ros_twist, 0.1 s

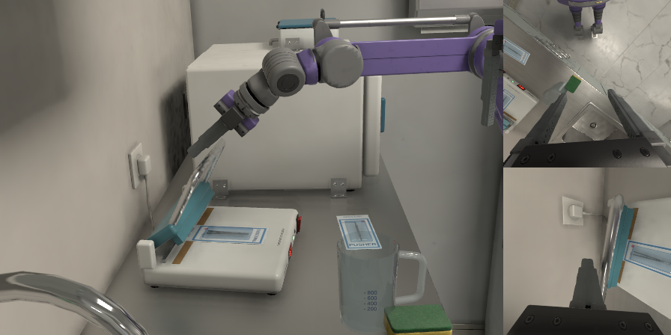R 578 -600 234, 48 -59 -65, -40 51 -76, 0. L 412 -42 355, 0 0 -100, 0 100 0, 80. Camera 1170 300 577, -59 -73 -34, -76 64 -5

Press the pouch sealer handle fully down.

right_twist: {linear: {x: 0.017, y: -0.022, z: -0.019}, angular: {x: 0.00, y: 0.00, z: 0.00}}
right_gripper: {position: 0.000}
left_twist: {linear: {x: 0.000, y: 0.000, z: 0.000}, angular: {x: 0.00, y: 0.00, z: 0.00}}
left_gripper: {position: 0.080}
